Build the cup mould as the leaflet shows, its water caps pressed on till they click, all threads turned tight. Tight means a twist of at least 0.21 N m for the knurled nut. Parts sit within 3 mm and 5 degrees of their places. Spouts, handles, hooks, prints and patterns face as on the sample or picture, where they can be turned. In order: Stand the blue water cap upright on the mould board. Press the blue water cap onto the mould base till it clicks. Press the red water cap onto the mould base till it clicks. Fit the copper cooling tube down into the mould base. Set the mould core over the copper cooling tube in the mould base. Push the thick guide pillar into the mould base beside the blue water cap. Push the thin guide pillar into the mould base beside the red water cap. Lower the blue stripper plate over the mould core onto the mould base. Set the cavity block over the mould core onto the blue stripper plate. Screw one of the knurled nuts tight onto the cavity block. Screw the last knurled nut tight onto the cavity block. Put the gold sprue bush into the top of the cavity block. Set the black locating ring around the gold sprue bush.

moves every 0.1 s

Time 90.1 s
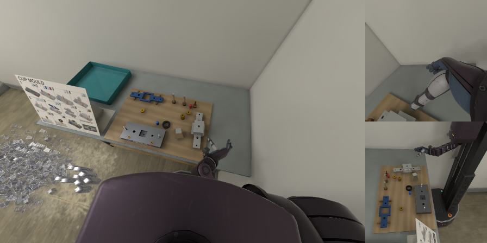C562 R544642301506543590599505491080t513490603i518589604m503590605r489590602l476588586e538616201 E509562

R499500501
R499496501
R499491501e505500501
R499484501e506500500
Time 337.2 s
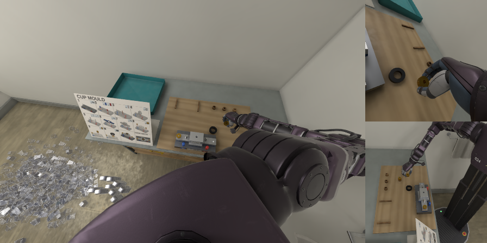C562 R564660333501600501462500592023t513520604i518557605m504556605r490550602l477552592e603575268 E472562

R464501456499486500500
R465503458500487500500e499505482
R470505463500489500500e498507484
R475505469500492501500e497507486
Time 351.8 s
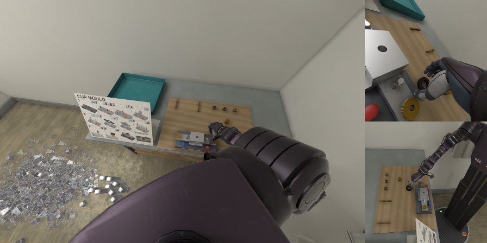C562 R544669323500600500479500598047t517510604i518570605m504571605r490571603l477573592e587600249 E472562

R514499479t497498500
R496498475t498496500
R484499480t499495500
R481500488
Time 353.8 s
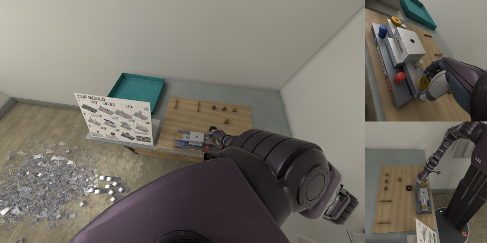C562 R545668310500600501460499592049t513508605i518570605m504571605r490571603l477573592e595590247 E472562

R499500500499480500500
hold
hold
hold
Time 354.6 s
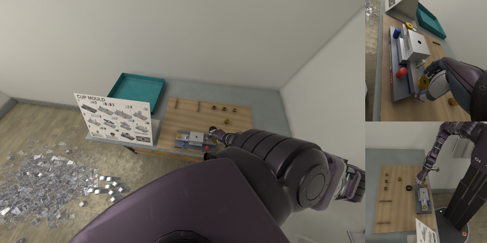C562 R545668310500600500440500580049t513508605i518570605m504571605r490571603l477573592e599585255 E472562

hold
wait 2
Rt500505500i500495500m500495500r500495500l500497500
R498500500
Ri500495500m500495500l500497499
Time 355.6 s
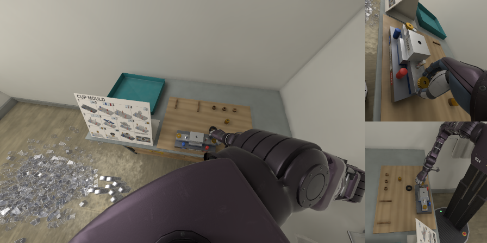C562 R545668310500600500440500580033t513516605i518561605m504562605r490562603l477566592e599585255 E472562

Rt500505500i500495500m500495500r500494500
Ri500495500m500495500r500494500l500495500
Rt500500499i500495500m500495500r500494500l500495500
Rt500499500m500495500r500494500l500495500
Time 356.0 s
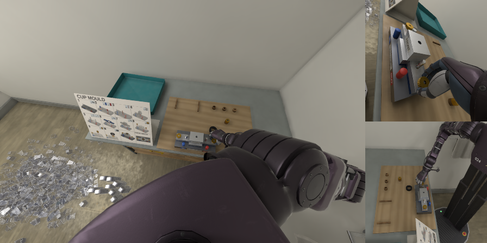C562 R545668310500600500440500580026t513518605i518557606m504556606r490555603l477560592e599585255 E472562

R498500501t500507499i500497499m500499499l500493500
Rt501520495i499492497m500497498
Rt503531489i499487495m500495497
Rt503532488i499486495m500493497
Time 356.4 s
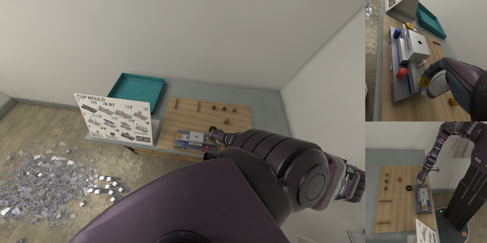C562 R545668310500600500440500580023t513520604i518555605m503556605r490551603l477553592e598585255 E472562

Ri499485495m500492497
Rt502528490i499484495
Rt502528489
hold
R499499502501501500500
R499499502501509500500
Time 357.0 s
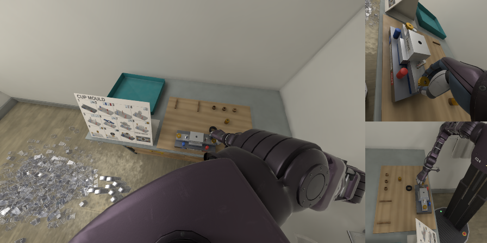C562 R545668310500600500441500581022t513521604i517556605m503556605r490551603l477553592e598585255 E472562

R499499502500517500500
R499499502500522500500
R499500502500523500500
R500500502500524499500
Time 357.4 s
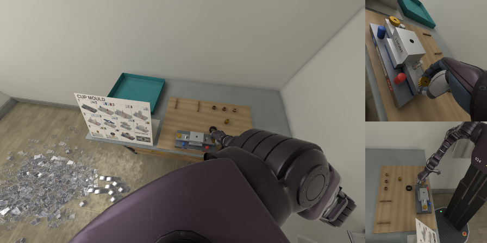C562 R545668310500600500466500594022t511521604i517555605m503557605r490551603l477553592e591593243 E472562

R500499503500524499500e468523471
R500499502500524499500
R500500502501524500500m501490496
R501500502501524500500
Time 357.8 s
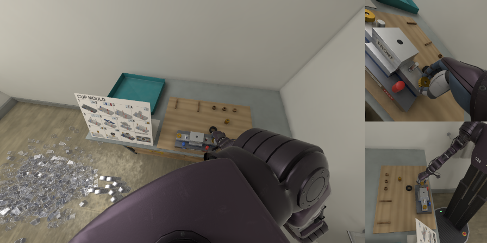C562 R545669310500600500498500600022t509522604i518555605m503557605r490551603l477553592e578602232 E472562

R501500502500523499500
R501500502500516499500
Rt508528490
hold
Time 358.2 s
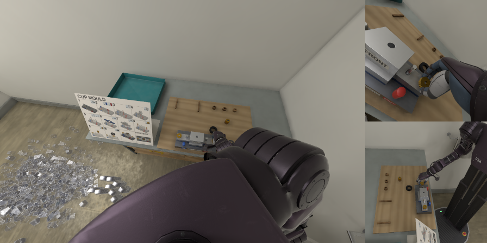C562 R545669310500600500515500599021t508521604i518555605m504557605r490551603l477553592e568607227 E472562

Rt510528490m500489496
hold
R501499501500498499500t505515497i500493498m500495499
R501499501500493499500t499500500i500499500m501500500e517494507
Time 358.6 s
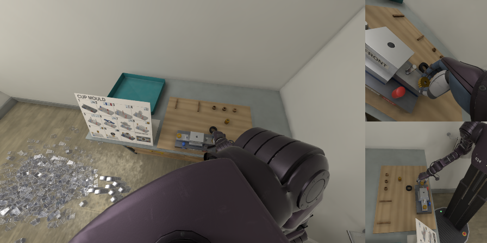C562 R545669310500600500513500599022t509521604i518555605m503557605r490551603l477553592e568607227 E472562

R501500501500481500500t499498500i500502500m500503500r500502500l500502500
R500500501500465500500t499497499i499504500m500505500r500505500l500505500
R499500500500453500500t500493499i499509500m500509500r500514500l500511500
R498500500499448500500t502494500i500509500m500505500r500511500l500511500
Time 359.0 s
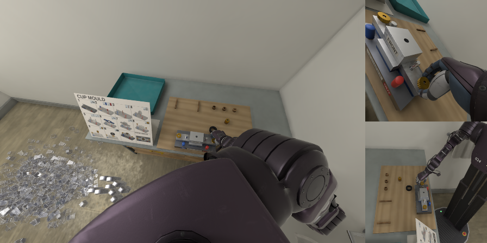C562 R545668311500600501466499594034t508515604i518561605m504563605r490559603l477560592e586597238 E472562

R498500499499457500500t504496500i500506500r500509500l500509500
R499500499499476500500t503500501i500502500
Rt502502500
Ri500499500r500500499
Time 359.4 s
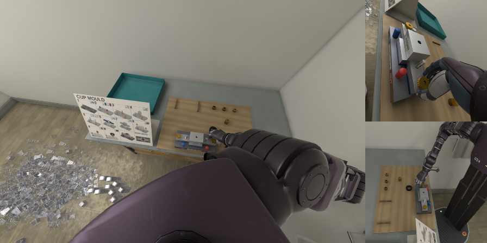C562 R545668310500600500440500580039t512513604i518565605m504564605r490565603l477566592e598585254 E472562

R499499499
Rt501505500i500495500m500495500r500495500l499495500
Ri500495500
Ri500495500m500495500r500495500
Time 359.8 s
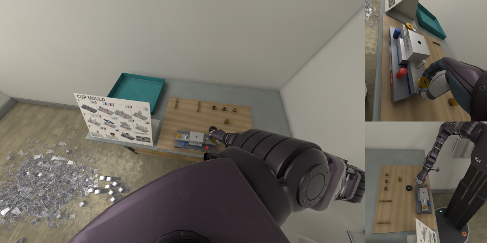C562 R545668310500600500440500580030t513517604i518560605m504560605r490561602l477562592e599585255 E472562

Rt500504500i500494500m500495500r500495500l500495500
Rt500499500i500494500m500495500r500494500l500495500
Ri500494500m500495500l500495500
Rt500501500i500498500m500499500r500493500l500493500
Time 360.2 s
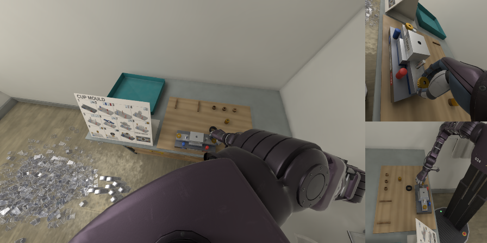C562 R545668310500600500440500580026t512517604i518556606m504556606r490555602l477557592e599585255 E472562

Rt501513498i500494498m500497499
Rt502524494i499489496m500495498
Rt503530489i499484494m500492496
Rt503528490
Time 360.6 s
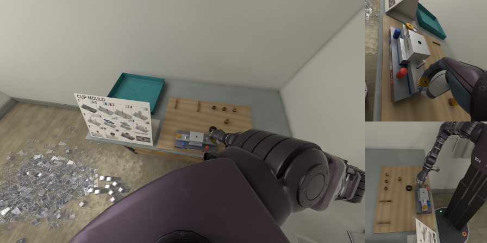C562 R545668310500600500440500580022t513521604i518555605m503556605r490550602l477552592e599585255 E472562

Rt502528490i499482494m500489496r500498500l500498500
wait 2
R499500501500508500500t502528489m501490496
R499500501500517500500
R499500501500523500500
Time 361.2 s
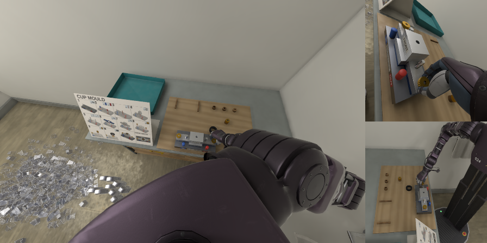C562 R545668310500600500448500586022t511520604i517555606m503555605r490548602l477550592e596588250 E472562

R499500501500523499500
R500500502500523499500
R500500502500524499500t508528490
R501500502500524499500
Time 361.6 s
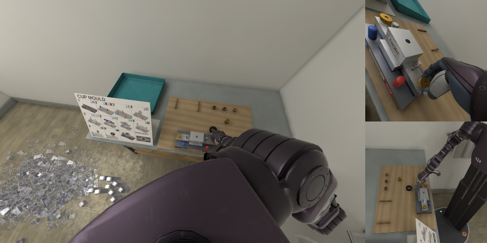C562 R545668310500600500473500596021t506521604i518554605m503556605r490548602l477550592e585598237 E472562

R501500502500522500500t511528490
R501500501500514500500
R501500501500507499500t513529489
Re499500500
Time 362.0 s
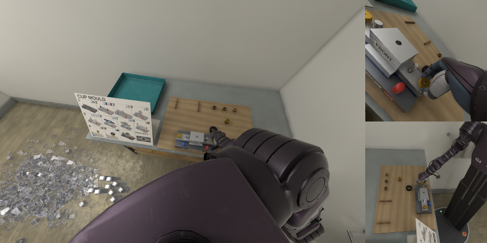C562 R545668310499600500497500600021t506521604i518554605m503556605r490548602l477550592e576603231 E472562

hold
hold
hold
R501500501500496500500t507515496i499492497m500494498
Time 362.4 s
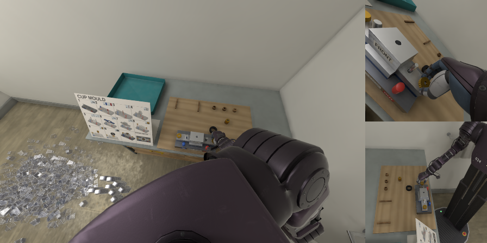C562 R545669310500600500498500600021t508521604i518554605m503556605r490548602l477550592e576603231 E472562

R501500501500492500500t499500500i500499500m500499500
R501500501500490500500t500498500i500502500m500502500r500502500l500502500
R501500500500491499500t499496500i500504500m500505500r500505500l500505500
R500500500500492499500t501492500i500511500m500511500r500516500l499514500
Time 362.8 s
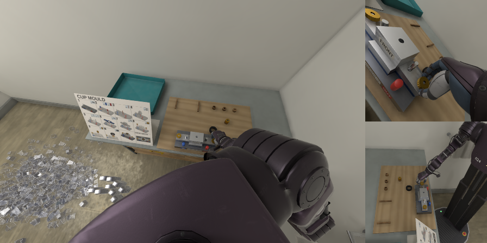C562 R545669310500600500486500599028t508517604i518557606m503559606r490551602l477553592e581600234 E472562

R498500500500494500500t503493500i499511499m500508500l500514500
R498500500500496500500t504497500i499508499r500511500l500511500
Ri499502500
Rt502502500i500499500
hold
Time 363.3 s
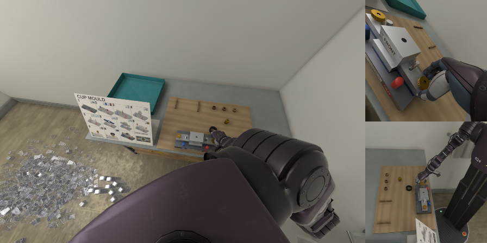C562 R545669310501600500481500598040t512513604i517566605m503565606r490565602l477566592e584599235 E472562

Rm501499500
R498496500t501497500i500503500m501503499r500504500l500505500
R498489500
R502484506500498500500m500503500
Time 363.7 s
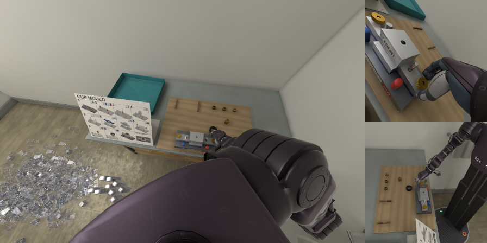C562 R545666310500600500481500598044t512511604i518568605m504568605r490568602l477571592e584598235 E472562

R510483515500494500500
R518486525500489500500r500501500
R525490534500485500500
R527494538500483500500
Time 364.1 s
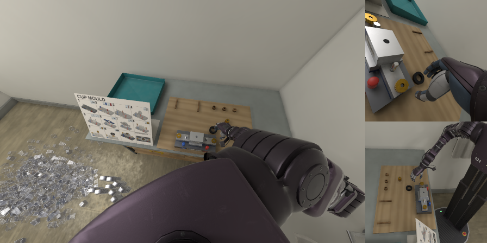C562 R553661321500600500465500594045t513510604i518568605m504568605r490569602l477571592e595589248 E472562

R527497539500481500500
R525499537500481500500
R524502536500480500500
R521503532500483500500
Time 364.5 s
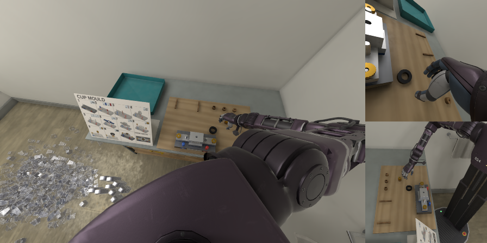C562 R563662335500600500442500581045t513510604i518568605m504568605r490569602l477571592e603571276 E472562

R518503525501488500500
R514502519501491500500
R512503513500492500500
R513503512500493499500
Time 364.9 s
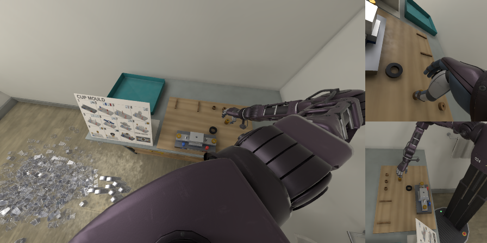C562 R570663343499600501432499573045t513510604i518568605m504568605r490569602l477571592e598562294 E472562

R513509513499492499500
R513517517499490499500
R510520515499490500500
R506518509499493500500
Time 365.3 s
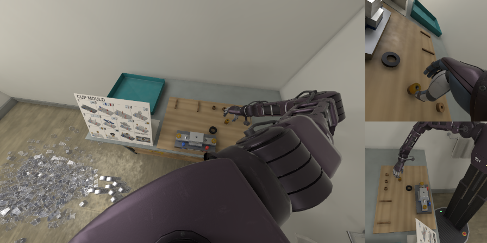C562 R575669349499600500424500564045t513510604i518568605m504568605r490569602l477571592e593569298 E472562

R502512503500496499500
hold
hold
hold
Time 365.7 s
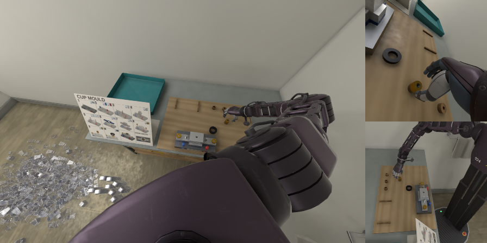C562 R575671349500600500422500563045t513510604i518568605m504568605r490569602l477571592e591573299 E472562

R499500500
hold
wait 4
R499499499
hold
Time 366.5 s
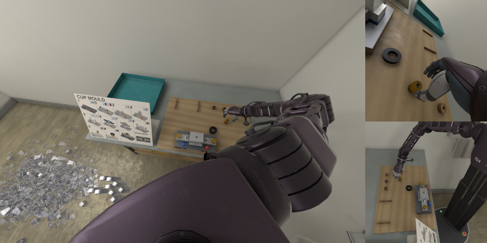C562 R575671349500600500422500563045t513510604i518568605m504568605r490569602l477571592e591573299 E472562

hold
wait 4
R499503499t500503500i500499500m500499500r500496500l500495500
R500508500t500508500i500496500m500498500e496513497
R500514500t500502500i500499500m500499500r500496500
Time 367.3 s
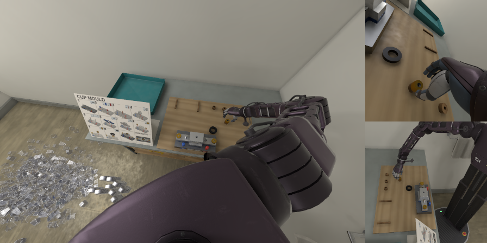C562 R575673349500600500422500563040t513514604i518566605m504567605r490566602l477567592e591574299 E472562

R500517499t500506500i500497500m500498500
R499516499t500501500i500499500m500499500
R498512499t500506500i500496500m500498500
R499506499500500500500t500498500i500499500m500498500
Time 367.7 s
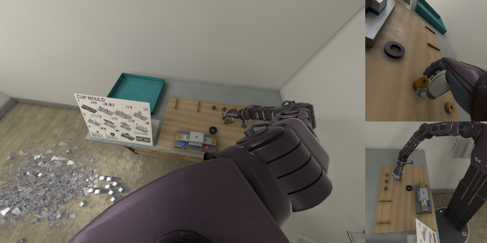C562 R575679349500600500422500563034t513518604i518564605m504566605r490565602l477566592e587581298 E472562

hold
hold
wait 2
Rt500505500i500495500m500495500r500495500l500496500
hold
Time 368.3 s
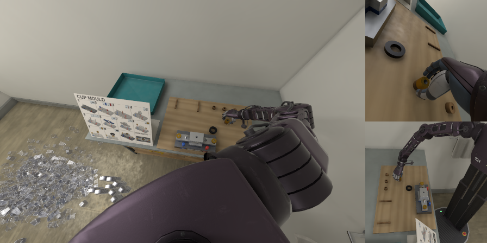C562 R575679349500600500422500563036t513515604i518563605m504564605r490564602l477566592e587582298 E472562

Rm500495500r500494500l500496500
Rt500504500i500495500m500495500r500494500l500496500
Rt500504500i500496500m500495500r500494500l500495500
Ri500495500m500495500r500494500l500495500
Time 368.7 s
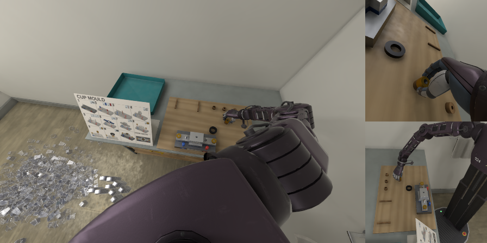C562 R575679349500600500422500563025t513520604i518557605m504557605r490556602l477560592e587582298 E472562

Rt500499500i501500500m500495500r500494500l500495500
Rt500504499i500498499m500499499r500497500l500495500
Rt501509498i500496499m500499499
Rt501511498
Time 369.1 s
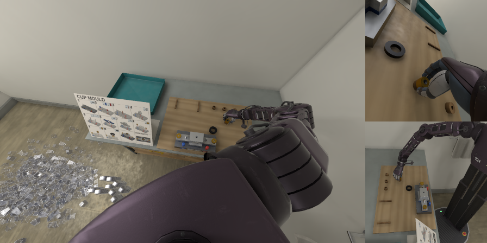C562 R575679349500600500422500563023t513520604i518556605m504556605r490551602l477554592e587582298 E472562

Rt500509498m500498499r500499500l500498500
Ri500495499m500497499
hold
Ri499494499
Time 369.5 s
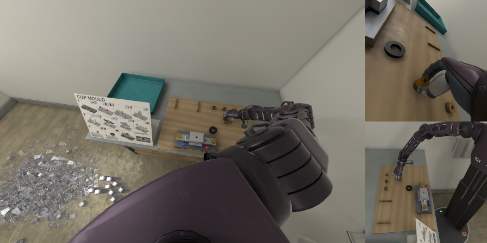C562 R575679349500600500422500563022t513521604i518557605m503556605r490551602l477552592e587582298 E472562

hold
Rt501509498
R499494500
R499488500t501510498
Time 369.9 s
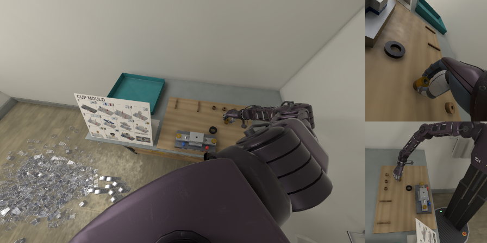C562 R575679349500600500422500563022t512521604i517556606m503556605r490550602l477552592e587581298 E472562

R498481499i500494498
R497476498m500496499
R492471495t501511498i500493498
R485466491
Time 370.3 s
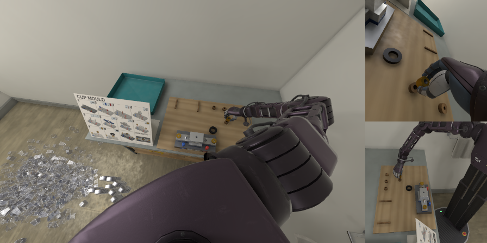C562 R575672349500600500422500563022t513521604i518556605m503556605r490550602l477552592e592572298 E472562

R474465484t501511497
R468467479
R470476480
R477485485
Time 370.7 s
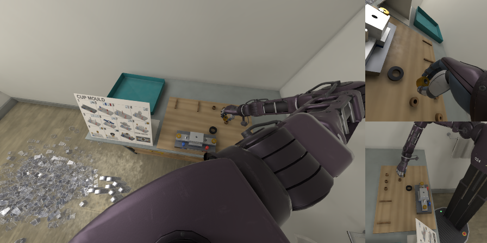C562 R565659343501600500422500563022t513522604i518556605m503556606r490550602l477552592e597558297 E472562

R482491489
R484493490
R484493490
R483493489
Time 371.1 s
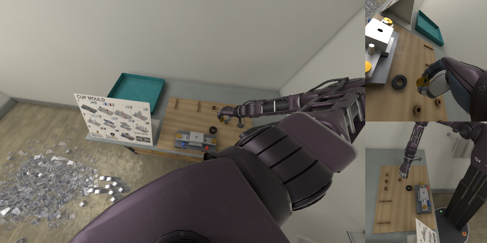C562 R558655339500600500422500563022t513522604i518556605m503556606r490550602l477552592e598556296 E472562

R482493488
R481494486e508509483
R482495487e509513482
R482492487e508511482
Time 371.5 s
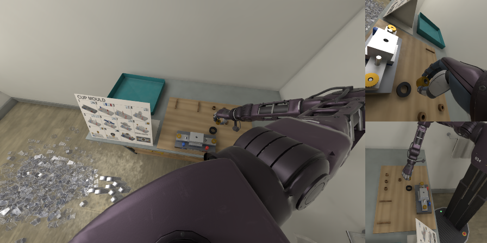C562 R552655334500600500422500563022t513522604i518556605m503556606r490550602l477552592e601560291 E472562

R480490487e506509483
R471493482e504521478
R460494476e501533473
R453494472e496542471
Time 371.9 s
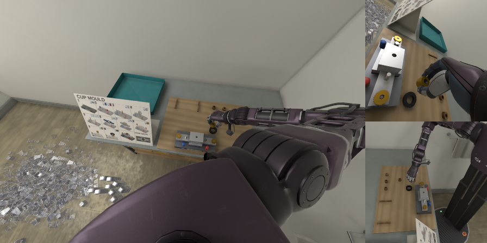C562 R542651328500600500422500563022t513522604i518556605m503556606r490550602l477552592e602567282 E472562

R453496471e491544474
R457500474e487541479
R464503478e485536483
R474506485e487526488
